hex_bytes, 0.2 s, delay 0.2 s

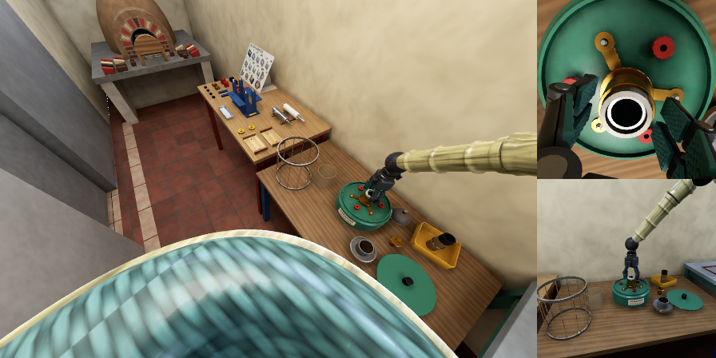R 515 760 485, 0 100 0, -11 0 -99, 71. Base. Camera 1621, 0 80 61, 100 0 0

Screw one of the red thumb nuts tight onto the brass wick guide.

7BE83A6FB80680656C6DB800800800
